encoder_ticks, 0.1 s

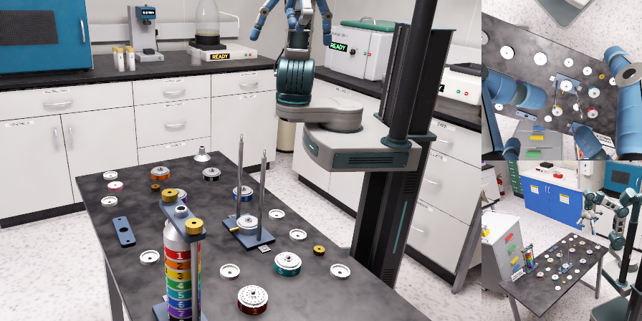R joints -1 -72 -7 75 0 113 -17, 299 246 457, 0 0 -100, 0 100 0, 47, tips 0 -33 128, 79 0 162, 0 33 127, -98 0 155. Torso joints 579. Base. Camera 539 1200 573, -11 -90 -42, -99 11 4
2032,1231,1963,2899,2049,3329,1856,47,0,-33,128,79,0,162,0,33,127,-98,0,155,579,0,0,2048

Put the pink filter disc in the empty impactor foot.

2035,1230,1962,2903,2049,3327,1854,47,0,-33,128,63,0,165,0,33,127,-94,0,156,579,0,0,2048
